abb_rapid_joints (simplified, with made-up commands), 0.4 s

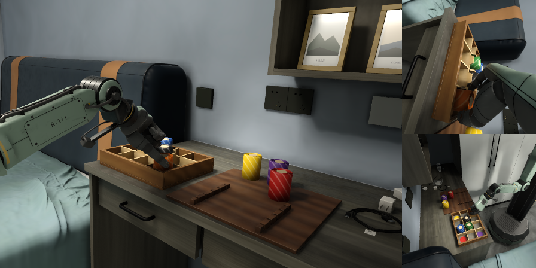R joints 14 1 108 1 -54 -59, 631 -154 72, 35 -60 -72, 86 50 0, 35, tips 20 19 149, 20 92 150, 8 54 76, -14 52 68. Torso joints 626. Camera -85 -465 311, 94 27 -21, 29 -96 6
MoveAbsJ [13.5,1.3,107.6,1.0,-53.8,-59.3], v10, fine, tool0;
g_MoveTo 35.1;
Set_thumb [19.5,18.7,149.0];
Set_index [19.5,92.2,150.2];
Set_middle [8.2,53.6,75.7];
Set_ring [-13.6,52.2,67.7];
Set_torso [626.4];

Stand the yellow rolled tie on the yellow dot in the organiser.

MoveAbsJ [14.2,2.3,108.9,1.6,-56.1,-59.9], v50, fine, tool0;
g_MoveTo 41.7;
Set_thumb [19.5,13.7,148.9];
Set_index [19.5,98.0,150.2];
Set_middle [8.2,52.8,85.2];
Set_ring [-13.6,49.9,75.7];
